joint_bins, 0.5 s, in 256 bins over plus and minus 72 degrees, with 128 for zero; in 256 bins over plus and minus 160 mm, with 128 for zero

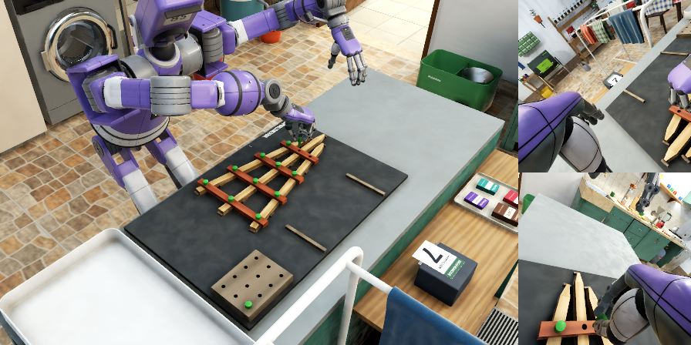R joints 145 3 -111 96 84 -35 44, 469 194 92, 1 5 -100, 51 86 5, 4, tips 15 37 123, 24 54 125, 6 58 125, -10 43 56. L joints 122 85 -59 106 94 -83 8, 472 388 230, 0 0 -100, -97 25 0, 96, tips 15 12 123, 21 -106 124, 4 -106 125, -13 -107 122. Torso joints 342. Base. Camera 1214 -783 1007, -52 55 -65, 73 68 0

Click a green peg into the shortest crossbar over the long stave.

125 125 127 127 124 129 129 0 128 128 128 128 128 128 128 128 128 128 128 128 128 128 128 128 128 128 128 255 128 128 128 128 128 128 128 128 128 128 128 128 128 128 128 128
